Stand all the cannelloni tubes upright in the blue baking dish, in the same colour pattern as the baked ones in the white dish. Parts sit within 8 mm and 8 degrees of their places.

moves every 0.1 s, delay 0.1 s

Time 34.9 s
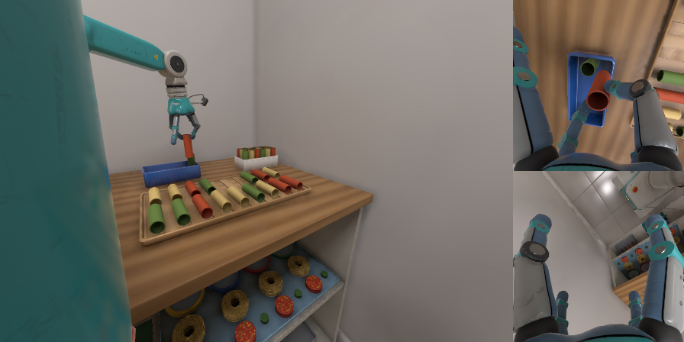C517 R603470246499600501437499578126t500427623i572500623m500572623r428500623e589412175 L442521399502599517600499495024t500518623i593500611m500481623r407500612e405458329 E550517

L503525502
L504523501
L505521501
L504517501
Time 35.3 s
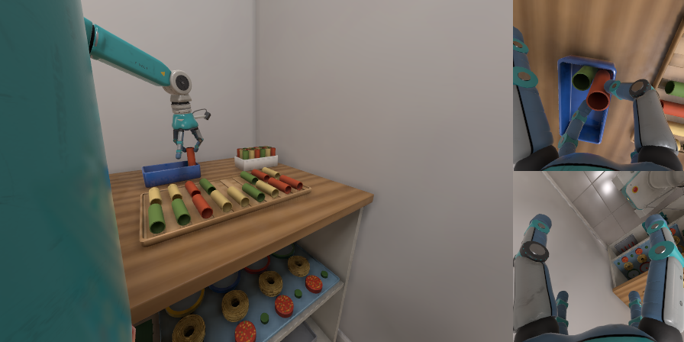C517 R603470246499600501437499578126t500427623i572500623m500572623r428500623e589412175 L444532400502599517600499496024t500518623i593500611m500481623r407500612e409457332 E550517

L502512500
L500507500t500499500m500501500r499500499
hold
Lt500501500m500499500r499500500
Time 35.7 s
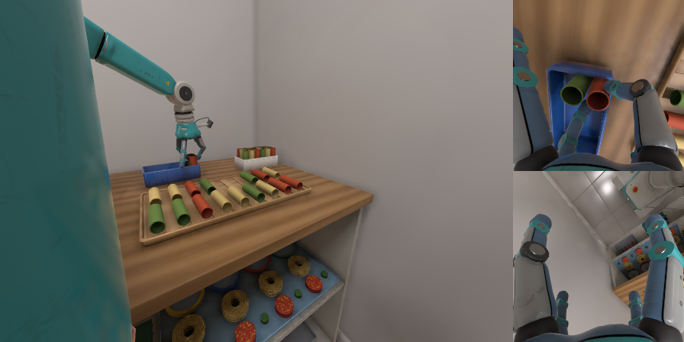C517 R603470246499600501437499578126t500427623i572500623m500572623r428500623e589412175 L445537401502598517600499496024t500519623i593500611m500481623r408500612e410456333 E550517

Lt500503500m500498500r499500499
Lm500497500
hold
Lt500502500i501500499m500498500r498500498
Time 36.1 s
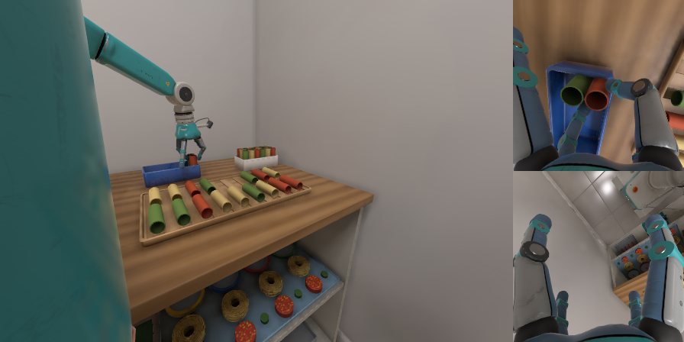C517 R603470246499600500437499578126t500427623i572500623m500572623r428500623e589412175 L444537401502598517600499496029t500521623i593500611m500479623r408500612e410457333 E550517

Li502500498r497500498
Lm500499500
Lt500501500i502500498m500499500r498500498
Lr499500499
Li501500499
Lr499500499
L500497500
L500490500
